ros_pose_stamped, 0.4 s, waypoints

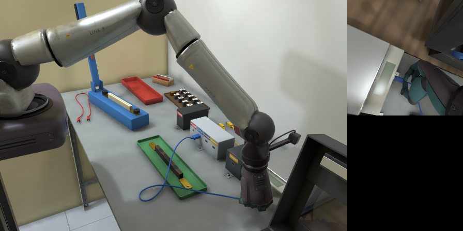R 573 -281 31, 17 56 -81, -12 -81 -58, 0, tips 16 38 107, 19 52 108, 7 45 63, -10 43 56, -22 42 51. Base. Camera 127 -726 583, 38 80 -46, 90 -43 0
pose: {position: {x: 0.5727, y: -0.2810, z: 0.0308}, orientation: {x: -0.949, y: 0.084, z: -0.062, w: 0.298}}
gripper: {position: 0.0000}
thumb: {thumb_x: 0.0161, thumb_y: 0.0376, thumb_z: 0.1066}
index: {index_x: 0.0193, index_y: 0.0518, index_z: 0.1080}
middle: {middle_x: 0.0066, middle_y: 0.0451, middle_z: 0.0631}
ring: {ring_x: -0.0104, ring_y: 0.0435, ring_z: 0.0562}
little: {little_x: -0.0224, little_y: 0.0423, little_z: 0.0510}
base: {forward: 0.0000, left: 0.0000, turn_left: 0.000}

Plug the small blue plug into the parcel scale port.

pose: {position: {x: 0.5790, y: -0.2818, z: 0.0340}, orientation: {x: -0.950, y: 0.080, z: -0.067, w: 0.294}}
thumb: {thumb_x: 0.0196, thumb_y: 0.0538, thumb_z: 0.0966}
index: {index_x: 0.0220, index_y: 0.0380, index_z: 0.0983}
middle: {middle_x: 0.0066, middle_y: 0.0452, middle_z: 0.0631}
ring: {ring_x: -0.0105, ring_y: 0.0437, ring_z: 0.0560}
little: {little_x: -0.0219, little_y: 0.0418, little_z: 0.0514}
base: {forward: -0.0001, left: 0.0000, turn_left: -0.001}
